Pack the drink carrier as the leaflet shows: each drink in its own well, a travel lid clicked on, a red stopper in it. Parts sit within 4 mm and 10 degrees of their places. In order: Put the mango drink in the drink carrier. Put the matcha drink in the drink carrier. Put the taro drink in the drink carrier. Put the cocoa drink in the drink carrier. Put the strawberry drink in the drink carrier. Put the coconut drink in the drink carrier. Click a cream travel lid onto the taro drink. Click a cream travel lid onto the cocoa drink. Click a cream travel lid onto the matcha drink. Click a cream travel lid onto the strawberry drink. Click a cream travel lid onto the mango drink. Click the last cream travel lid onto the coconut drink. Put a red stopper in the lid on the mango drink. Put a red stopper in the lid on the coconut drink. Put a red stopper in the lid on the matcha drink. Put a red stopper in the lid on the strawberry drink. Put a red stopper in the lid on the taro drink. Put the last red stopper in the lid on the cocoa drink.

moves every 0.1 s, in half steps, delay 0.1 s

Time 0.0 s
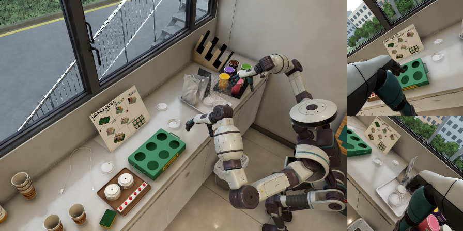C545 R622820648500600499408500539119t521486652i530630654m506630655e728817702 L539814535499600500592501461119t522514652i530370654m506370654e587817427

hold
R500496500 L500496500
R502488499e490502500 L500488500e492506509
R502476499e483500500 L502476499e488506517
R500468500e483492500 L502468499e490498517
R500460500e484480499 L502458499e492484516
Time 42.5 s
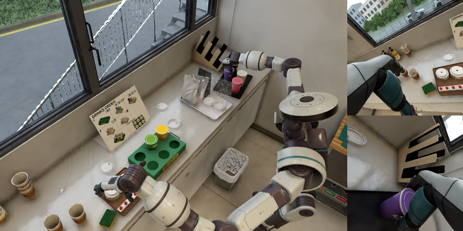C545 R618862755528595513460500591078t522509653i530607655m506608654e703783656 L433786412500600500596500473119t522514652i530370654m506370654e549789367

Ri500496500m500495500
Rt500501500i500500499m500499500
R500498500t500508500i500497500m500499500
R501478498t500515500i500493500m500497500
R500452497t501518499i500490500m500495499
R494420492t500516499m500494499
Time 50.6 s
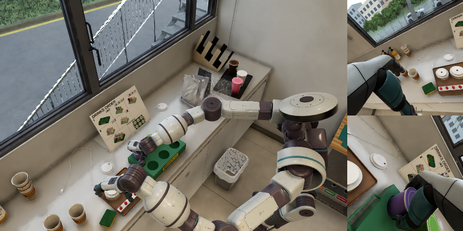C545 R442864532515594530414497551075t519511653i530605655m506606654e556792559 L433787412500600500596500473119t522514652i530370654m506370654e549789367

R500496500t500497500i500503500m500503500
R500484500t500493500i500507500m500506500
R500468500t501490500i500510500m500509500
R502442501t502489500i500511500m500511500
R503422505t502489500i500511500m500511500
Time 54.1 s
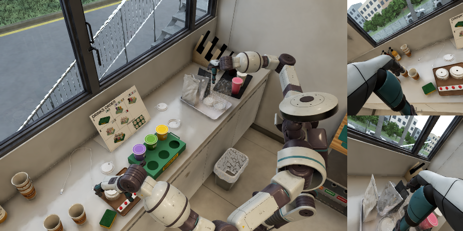C545 R572809674487598513491485598116t521490653i530626655m505626655e694778658 L433786412500600500596500473119t522514652i530370654m506370654e549789367

R589512602498518509500
R586512603498518509500e585516479
R585514601498518509500e576520477
R584518603498518509500e568522478
R582518604500518510500
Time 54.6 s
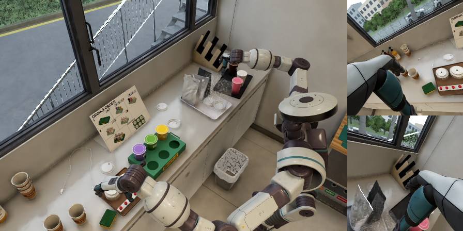C545 R595813702482597513508488599116t521490653i530626655m505626655e716782652 L433786412500600500596500473119t522514652i530370654m506370654e549789367

R581522606500518510500
R580526607498518509500
R576524609498518509500e530508486
R573526610498518509500e522510489
R570530610500518510500e514510493
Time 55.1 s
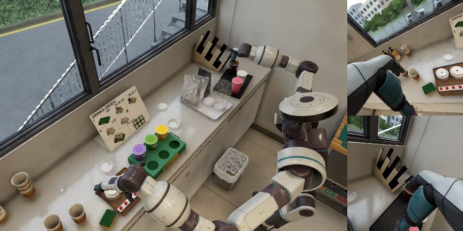C545 R616820731476596514525493597116t521490653i530626655m505626655e726784647 L433787412500600500596500473119t522514652i530370654m506370654e549789367

R569528611500518510500e504504498
R570532613498518509500e496502502
R569530611500518510500e491498505
R566534609501518508500e481498510
R557538604501518508500e474498512
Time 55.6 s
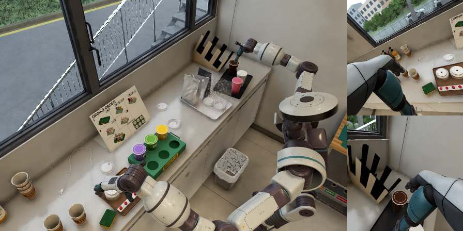C545 R636829763469594516542498591116t521490653i530626655m505626655e725785648 L433786412500600500596500473119t522514652i530370654m506370654e549789367

R546548595499516507500e464498515
R521564575501512506500
R499578551
R481568529
R479554513
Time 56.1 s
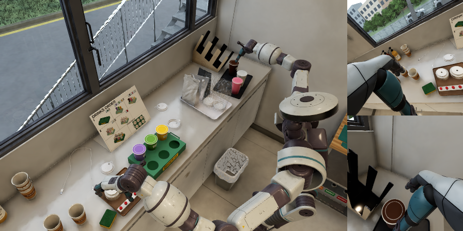C545 R640844778467593517548501588116t521490653i530626655m505626655e715783652 L433786412500600500596500473119t522514652i530370654m506370654e549789367

R485530506
R494512501
hold
R498500499
hold
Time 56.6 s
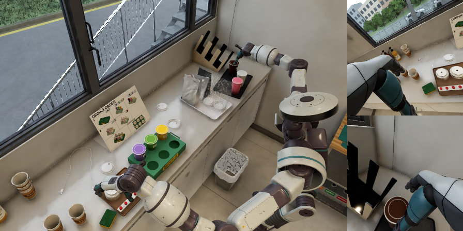C545 R638848779467593518548500588116t521490653i530626655m505626655e712783653 L433786412500600500596500473119t522514652i530370654m506370654e549789367

hold
R497500500
hold
R498500499
hold
hold
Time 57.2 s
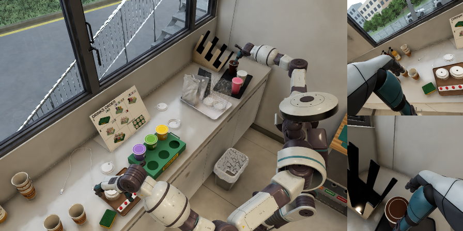C545 R638848779467593518548500588116t521490653i530626655m505626655e712783653 L433786412500600500596500473119t522514652i530370654m506370654e549789367

hold
R496516502t500504500i500497500m500497500
R490534502t500508500i500494500m500493500
R485548506t500510500i500492500m500490500
R484554507t500510500i500491500m500490500
R485548509t500505500i500490500m500495500
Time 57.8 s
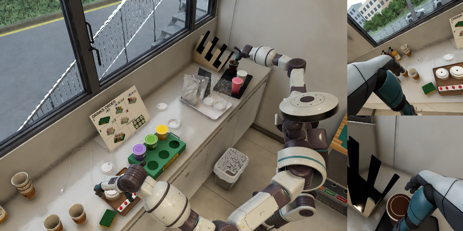C545 R636855780467593518548500588098t521499653i530618655m505618655e707783655 L433786412500600500596500473119t522514652i530370654m506370654e549789367

R486538507t500505500i500497500m500495500
R493520505i500497500m500496500
R499508502t500504500i500500499m500499500
R501500498t500508500i500495500m500498500
Rt500501500i500499500
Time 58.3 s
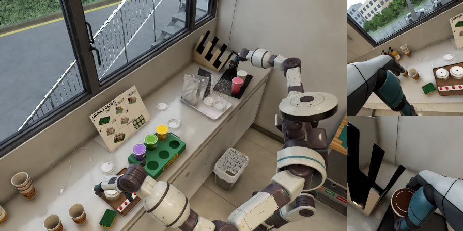C545 R633862781467593518548500588084t521506653i530611654m506611655e703783656 L433786412500600500596500473119t522514652i530370654m506370654e549789367

Rt500501500i500498500
Rt500499500i500496500m500496500
R500502500m500493500
Ri500495500m500495500
Ri500500499m500495500
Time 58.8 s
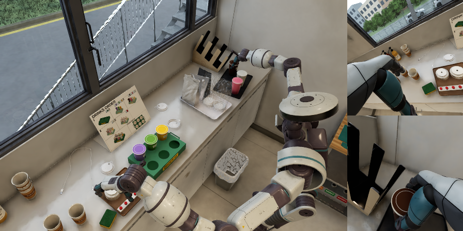C545 R633862781467593518548500588077t521508653i530606655m506605655e703783656 L433786412500600500596500473119t522514652i530370654m506370654e549789367

Rt500501500i500499500m500499500
R500496500t500508500i500496500m500498499
R507478495t500515500i500492500m500497499
R516454490t501518499i500490500m500495499
R527424480e557504482
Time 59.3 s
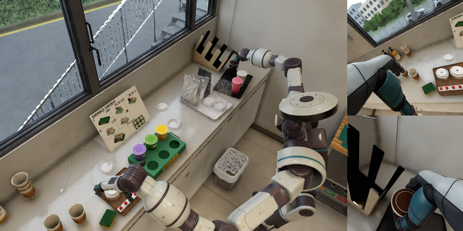C545 R635859780467593518548500588074t521510653i530605654m505604654e707783655 L433786413500600500596500473119t522514652i530370654m506370654e549789367

R537400471t502517499i499488499m501493499e572508479
R541390463e570508475
R536390460e566508474
R522400451e554510475
R506402440e548506477
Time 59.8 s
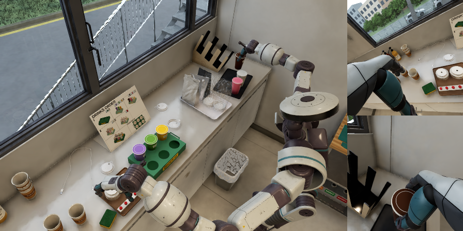C545 R644833770467593519548500588073t521510653i530604654m506604654e724785648 L434786412500600500596500473119t522514652i530370654m506370654e549788367

R481408422498496499500e537504481
R461412408497492500500e528504485
R444426399497492500500e515504491
R435432397499492502500e504498498
R430440396498492499500e495494503
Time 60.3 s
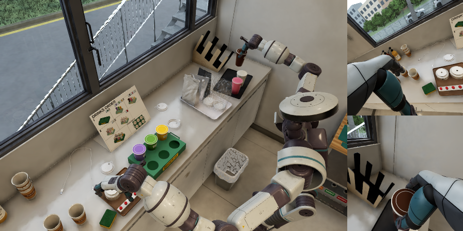C545 R634812746466592517544500590073t521510653i530604654m506604654e731786645 L433786412500600500596500473119t522514652i530370654m506370654e549789367

R430444396498492499500e491496505
R427446393497490500500e485496509
R427452390497490500500e481496510
R428454389497492500500e473492514
R428466386498492499500e465492518
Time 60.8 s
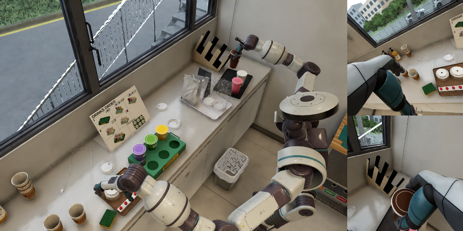C545 R616799719465593515538500593073t521510653i530604654m506604654e728784647 L433786412500600500596500473119t522514652i530370654m506370654e549789367

R425468386498492499500e461492519
R425474386497492500500e458486520
R425486384497492500500e448484522
R425488384497492500500e441486524
R425492384498492499500
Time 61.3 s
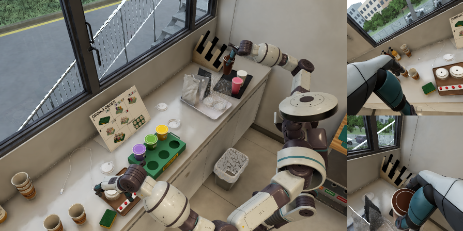C545 R597794689464592513532500595073t521510653i530604654m506604654e716782652 L433786412500600500596500473119t522514652i530370654m506370654e549789367

R425498384498490499500
R423502382497490500500
R423502382497492500500
R424506385498492499500
R422508387498492499500
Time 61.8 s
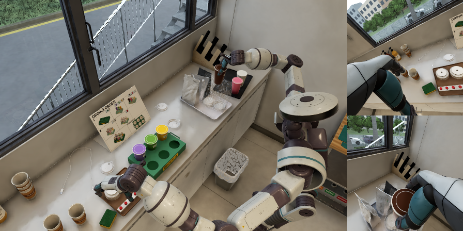C545 R577794658463593510526499597073t521510653i530604654m506604654e695776658 L433786412500600500596500473119t522514652i530370654m506370654e549789367

R421512388498492499500e388476513
R420514390497492500500e386474507
R421514391499492502500e385476501
R420520393498492499500e377480495
R420520395498492499500e375484488
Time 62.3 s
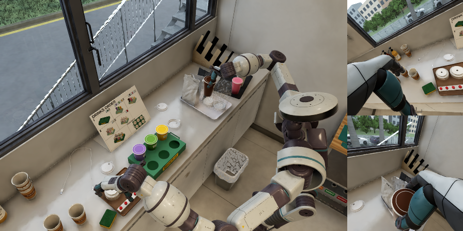C545 R556799629463593507519500598073t521510653i530604654m506604654e664771659 L433786412500600500596500473119t522514652i530370654m506370654e549789367

R420522395500492500500e373478478
R419524394500492500500e382448470
R418522396499492502500e387422458
R419518397499494502500e393402448
R425528396498494499500e390398432
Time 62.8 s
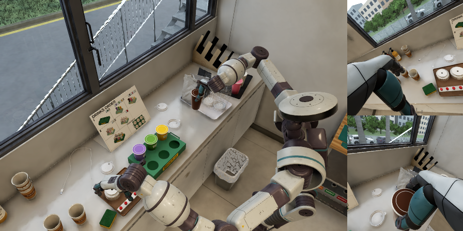C545 R534807601463593505513500599073t521510653i530604654m506603654e631756649 L433787412500600499596499473119t522514652i530370654m506370654e549790367

R419514397499492502500e393412425
R422524397498492499500e391458428
R421530398498492499500e392490429
R418526398500492500500e396498425
R418522398499492502500e403504423
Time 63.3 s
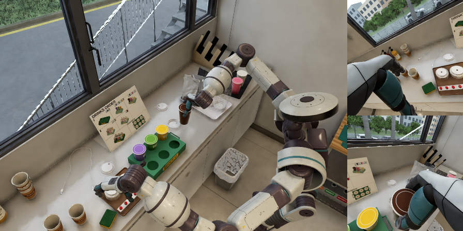C545 R511813574463593503507500600073t521510653i530604654m506603654e602744629 L433787412500600500596500473119t522514652i530370654m506370654e549789367

R422522397499492502500e409508419
R422524397499492502500e412514415
R420522395499492502500e418516411
R419524397499494502500e423518408
R419528397500494500500e427524403
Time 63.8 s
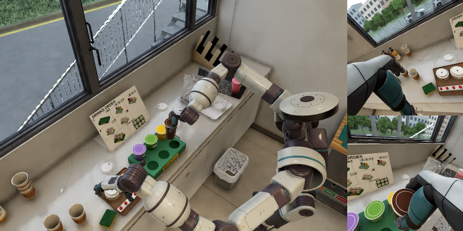C545 R490820546463593500500500600073t521510653i530604654m506603654e578747605 L433787412500600500596500473119t522514652i530370654m506370654e549789367

R419524397499492502500e434524401
R421524398499492502500e441526399
R426526405500492503500e448530403
R434526414500492503500e457530410
R451546436e468538432
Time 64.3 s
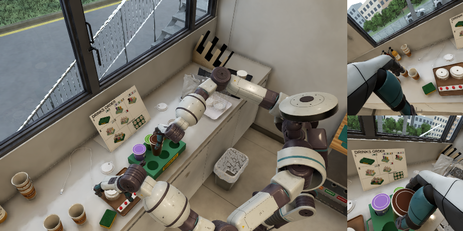C545 R469827520463593498494500600073t521510653i530604654m506603654e563754577 L433786412500600500596500473119t522514652i530370654m506370654e549789367

R469562462e477546455
R486564486e487556487
R497554500
R502532507
hold
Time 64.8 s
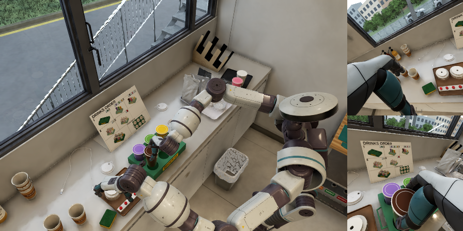C545 R464842515463593497493500600073t521510653i530604654m506603654e559766571 L433787413500600500596500473119t522514652i530370654m506370654e549789367

hold
R503498500
hold
hold
hold
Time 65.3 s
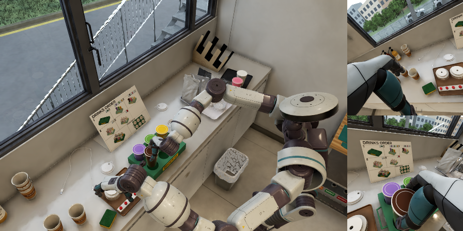C545 R464842515463593497493500600073t521510653i530604654m506603654e559766571 L433786412500600500596500473119t522514652i530370654m506370654e549789367

R503496503
hold
hold
hold
hold
R502516501503498497500
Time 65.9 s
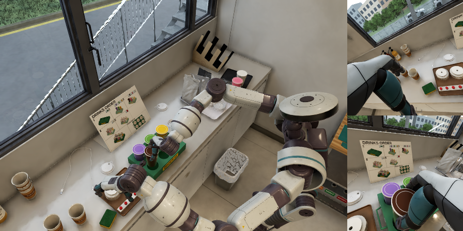C545 R465841515463593497493500600073t521510653i530604654m506603654e559765572 L433786412500600500596500473119t522514652i530370654m506370654e549789367

R502538501505498494500
R503558500505500494500
R501564498
R501556498
R500542500
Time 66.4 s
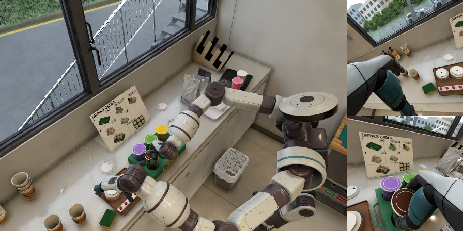C545 R465855515466594500492497600073t521510653i530604654m506603654e557773569 L433787412500600500596500473119t522514652i530370654m506370654e549789367

R502528501
R503518500
R503508500
R501500498
hold
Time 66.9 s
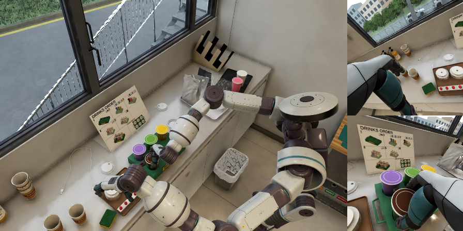C545 R465861515466594500493497600073t521510653i530604654m506603654e557776568 L433786412500600500596500473119t522514652i530370654m506370654e549789367

hold
R500504500t501513500i500491500m500495500
Rt500504500i500497500m500498500
Rt500499500i500501500m500501500
R498504499
Rt500499500m500501500
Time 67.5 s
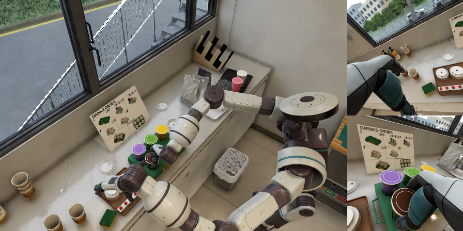C545 R465861515466594500493497600076t522509653i530606654m506605654e557776568 L434786412500600500596500473119t522514652i530370654m506370654e549789367

R498500499t500499500i500501500m500501500
R500486500t500497500i500503500m500503500
R500468500t500494500i500507500m500508500
R502442501t500491500i500510500m500510500
R505426507t500490500i500510500m500511500
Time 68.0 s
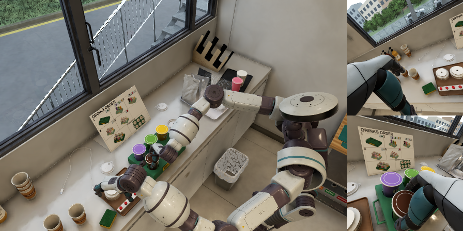C545 R465855515466594500492497600090t521503653i530613654m505613654e558773569 L433786412500600500596500473119t522514652i530370654m506370654e549789367

R518422522t500490500i500510500m500510500
R534432541t500490500i500509501m500510500
R552448566500498497500t500494500i500506500
R568464587499496494500
R579476602501496493500
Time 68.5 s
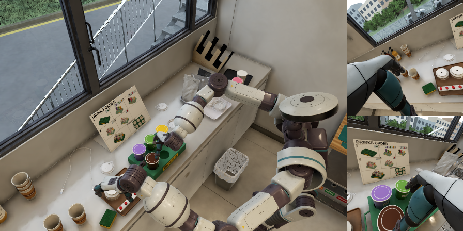C545 R476839528467594499491497600116t521490653i530626654m505626654e565761586 L433786412500600500596500473119t522514652i530370654m506370654e549789367

R582478604501496493500
R584480603501496493500
R584480603501498493500
R584482603501498493500
R582480604501496493500e588474594
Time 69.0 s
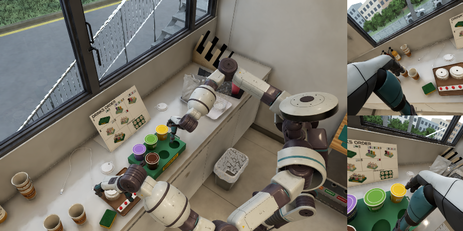C545 R498833555471596499487497599116t521490653i530626654m505626654e584755615 L433786412500600500596500473119t522514652i530370654m506370654e549789367

R582480604501496493500
R584478603501498493500
R584480603502498494500
R582480602502496494500
R582480602501496493500e621500574
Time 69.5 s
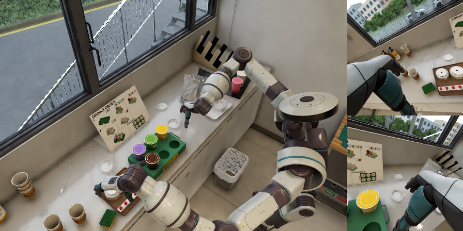C545 R520828583475597499484497599116t521490653i530626654m505626654e612752639 L433786412500600500596500473119t522514652i530370654m506370654e549789367

R582480602501498493500e626502568
R582478602502498494500e629508560
R582480602502498494500e632522554
R581478600501496496500e635530547
R582482602499496494500e640538538
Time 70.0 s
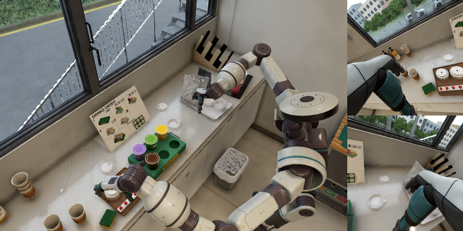C545 R543822610480598499480497598116t521490653i530626654m505626654e648756654 L433786412500600500596500473119t522514652i530370654m506370654e549789367

R581480603501498496500e639542529
R582484602502498494500
R582486602502496494500
R579486602502496494500
R582490602499498494500
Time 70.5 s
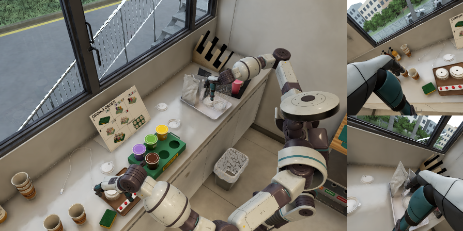C545 R565818637485599499477498597116t521490653i530626654m505626654e684770659 L433786412500600500596500473119t522514652i530370654m506370654e550788367

R582490602501498496500e614574485
R584492603502498494500e606574479
R584496603502498494500e597574474
R579492602501496496500e587566470
R582502602501496496500e576562467
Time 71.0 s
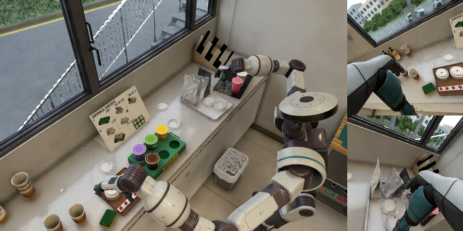C545 R587816664489599498474499596116t521490653i530626654m505626654e712789653 L433786412500600500596500473119t522514652i530370654m506370654e549789367

R584502603502498494500e568554468
R582500602504498495500e561546467
R582506602501498496500e558540468
R581510603501498496500e548536470
R582524602502498494500e541532472
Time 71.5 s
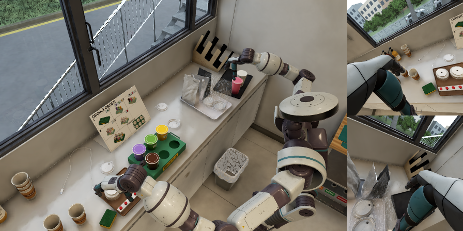C545 R610818692494600498471500596116t521490653i530626654m505626654e728802644 L433786412500600500596500473119t522514652i530370654m506370654e549789367

R576534596504496495500e539528472
R568554584502496494500e534526474
R556572570502496494500e529518477
R543592554502496494500e529518477
R532600542e524514481
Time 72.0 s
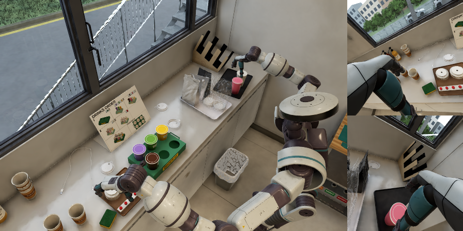C545 R627834713499600499467501594116t521490653i530626654m505626654e737808638 L433786412500600500596500473119t522514652i530370654m506370654e549789367

R520586527501498498500e518514484
R510562513e510508490
R503532503e504506495
hold
hold
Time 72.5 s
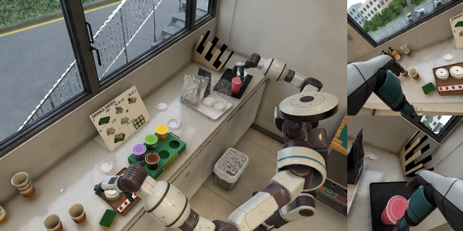C545 R630848717500600499466501594116t521490653i530626654m505626654e739810636 L433786412500600500596500473119t522514652i530370654m506370654e549789367

R498500499501500498500
hold
hold
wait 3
R501498498
hold
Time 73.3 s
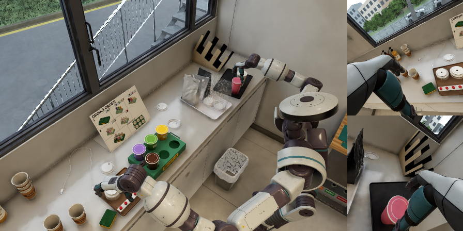C545 R630848716500600500466500594116t521490653i530626654m505626654e739810636 L433786412500600500596500473119t522514652i530370654m506370654e549789367

hold
hold
R500516500t500504500i500495500m500496500
R498532499t500507500i500492500m500493500
R501546498t500509500i500490500m500490500e501510496
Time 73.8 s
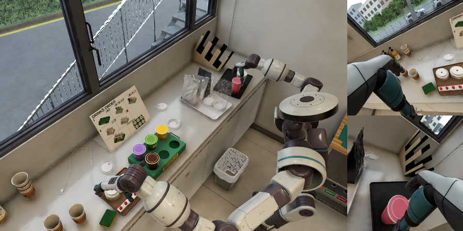C545 R630851716501600500466500594107t522494653i530621655m505622654e739809635 L433786412500600500596500473119t522514652i530370654m506370654e549789367

R500550500t500510500i500490500m500490500e504516493
R500546500t500505500i500495500m500495500
R500538500t500505500i500495500m500495500
R500522500t500502500i500498500m500499500
Rt500508500i500495500m500497500
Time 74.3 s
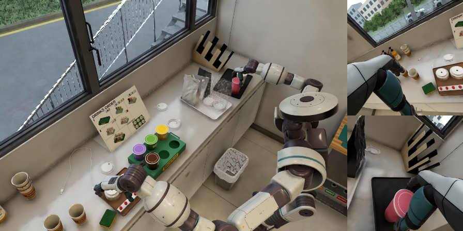C545 R630861716501600500466500594087t522504653i530610655m505612654e740811635 L433786412500600500596500473119t522514652i530370654m506370654e549789367

Rt500502500i500499500
Rt500504500i500497500m500498500
Rt500499500
R500500500i500495500m500495500
Ri500495500m500492500
R500502500i500495500m500495500
